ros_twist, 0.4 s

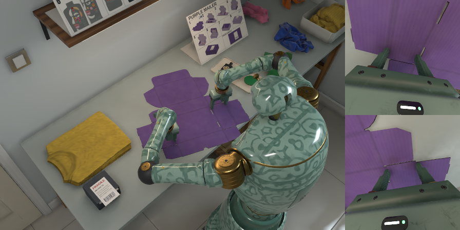R 471 -172 15, -1 0 -100, -35 -94 0, 70. L 487 192 15, 1 0 -100, -35 -94 0, 70. Base. Camera -183 775 1422, 44 -41 -80, -68 -73 0

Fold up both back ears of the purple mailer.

right_twist: {linear: {x: 0.060, y: -0.006, z: 0.000}, angular: {x: 0.00, y: 0.00, z: 0.24}}
right_gripper: {position: 0.070}
left_twist: {linear: {x: -0.031, y: -0.008, z: 0.000}, angular: {x: -0.01, y: -0.01, z: 0.25}}
left_gripper: {position: 0.070}
cmd_vel: {linear: {x: 0.000, y: 0.000}, angular: {z: 0.000}}
